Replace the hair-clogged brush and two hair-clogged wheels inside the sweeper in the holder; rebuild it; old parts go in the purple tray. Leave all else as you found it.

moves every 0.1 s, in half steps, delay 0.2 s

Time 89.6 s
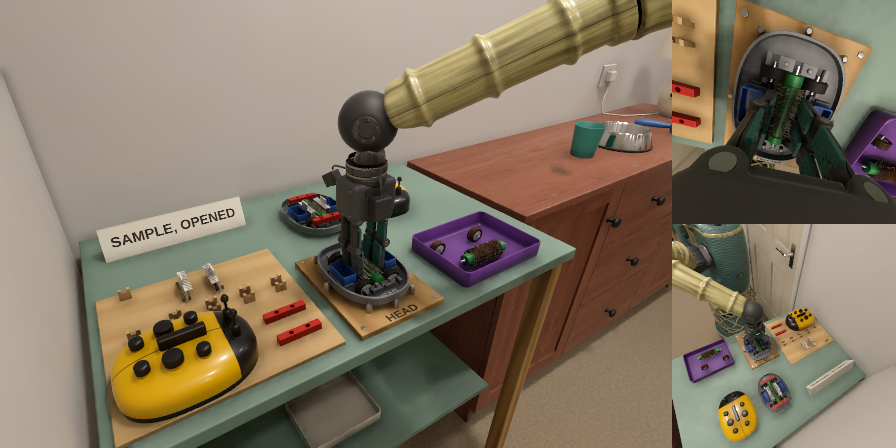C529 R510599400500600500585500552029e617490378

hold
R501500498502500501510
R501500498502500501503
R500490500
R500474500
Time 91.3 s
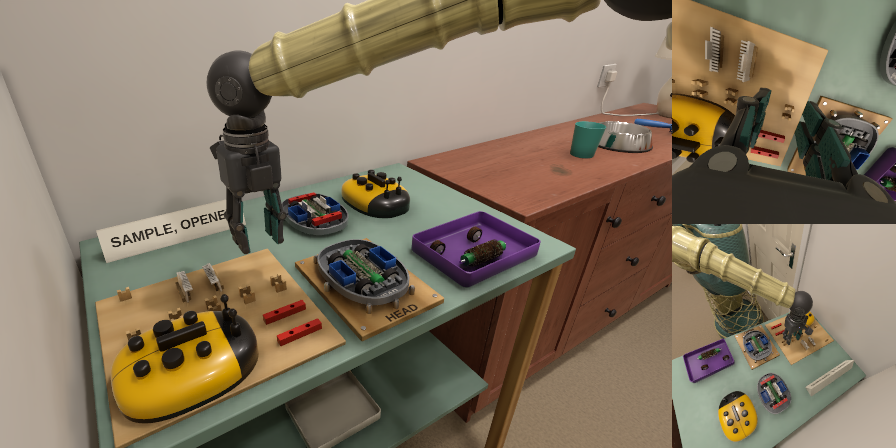C529 R460586397501600500585499553045e573494372

R437520499
R471520499
R496512500
R504504502500500500500
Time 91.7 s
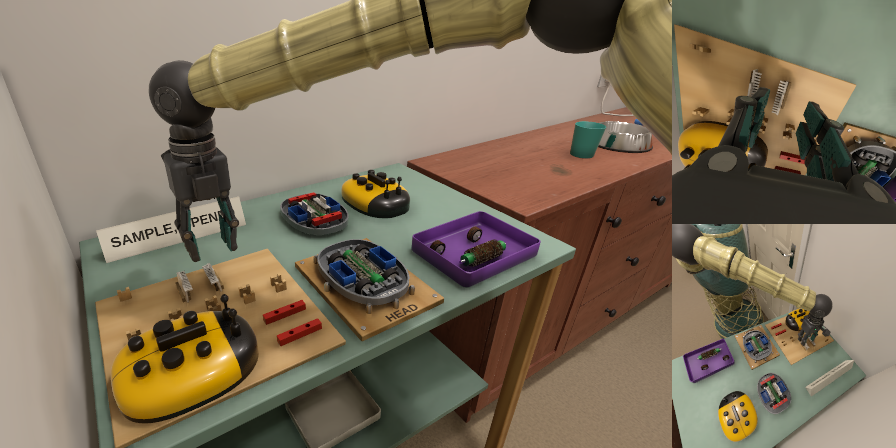C529 R446590396500600500585500553048e559500369

R502500501500500500503
hold
hold
hold
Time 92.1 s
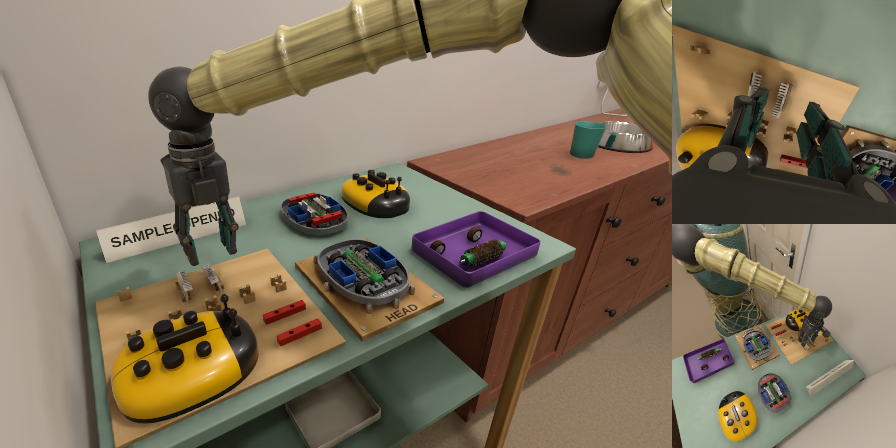C529 R446590397500600500585500553051e559500369

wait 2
R500508500500500500485
R500518500500500500467
R498524499
R498526499
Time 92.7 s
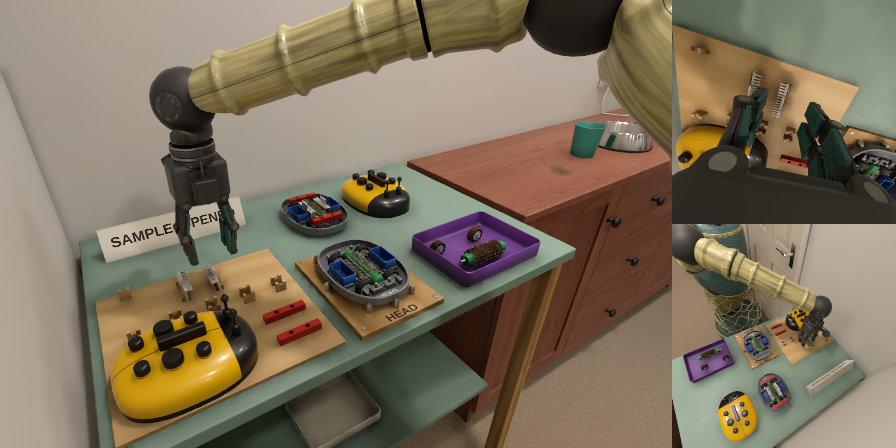C529 R446591397500600500585500553047e559501370

R501530498e497514510
R501532498
R500520500
R500506500
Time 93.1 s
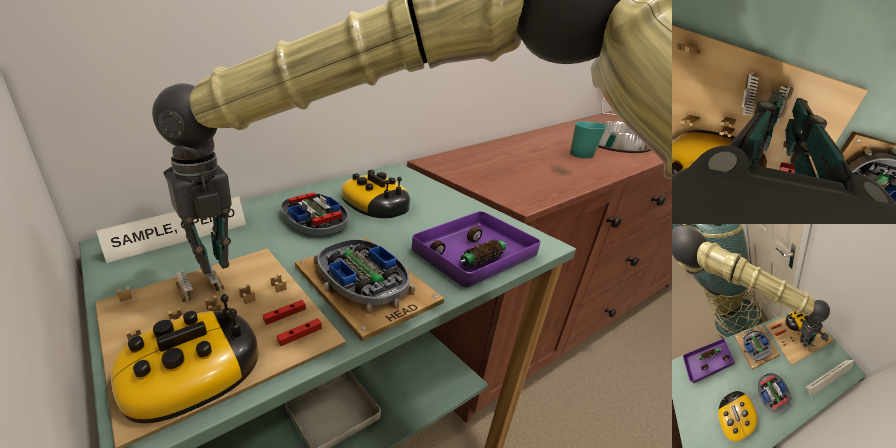C529 R446598397500600500585500553018e558503371

hold
R500498500500498500482
hold
hold
